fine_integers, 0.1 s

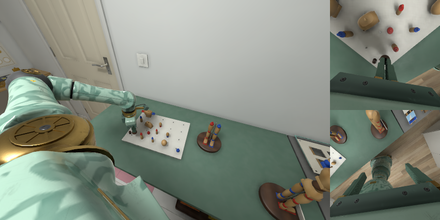R 378 -162 403, 0 0 -100, 0 -100 0, 110. L 290 507 73, -1 0 -100, -49 -87 0, 5. Base. Head 48 40. Camera 128 63 588, 51 57 -64, 74 -67 0
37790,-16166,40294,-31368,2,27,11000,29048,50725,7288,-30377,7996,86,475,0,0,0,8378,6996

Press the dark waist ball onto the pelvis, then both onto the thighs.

37873,-16150,40264,-31367,1,41,11000,33645,51472,9343,-30730,6530,92,0,12,6,4,8375,6995
